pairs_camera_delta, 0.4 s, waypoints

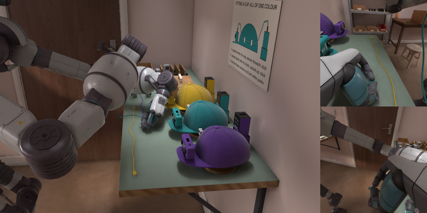R -234 -70 1104, -49 82 30, -10 -39 91, 0, tips 24 44 133, 27 70 136, 9 56 79. L -78 94 1241, -55 81 21, -21 -37 90, 0, tips 24 -43 133, 27 -70 135, 9 -54 83. Base. Camera 573, 0 -92 -39

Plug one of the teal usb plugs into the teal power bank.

R: grip=+1 thumb thumb_x=+0 thumb_y=+6 thumb_z=-3 index index_x=+1 index_y=-5 index_z=-3 middle middle_x=+0 middle_y=+0 middle_z=+0 | L: position x=+0 y=+3 z=+1 grip=+1 thumb thumb_x=+1 thumb_y=-7 thumb_z=-3 index index_x=+1 index_y=+6 index_z=-3 middle middle_x=+0 middle_y=-2 middle_z=-4 | base forward=+0 left=+0 turn_left=+0.0
